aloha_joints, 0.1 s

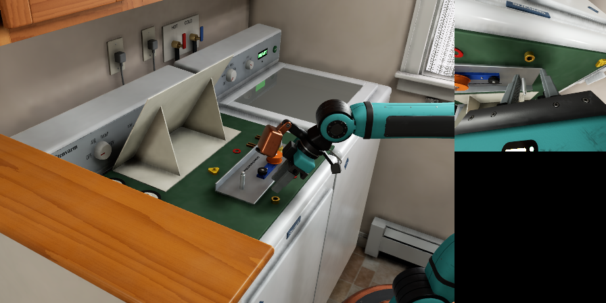R joints -28 -25 120 -1 53 1, 465 215 71, 48 25 -84, -47 88 0, 40. Camera 56 1133 743, 45 -73 -51, -84 -54 3
[-0.493, -0.444, 2.087, -0.010, 0.926, 0.010, 0.36]

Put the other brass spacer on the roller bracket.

[-0.498, -0.442, 2.092, -0.001, 0.919, 0.003, 0.36]
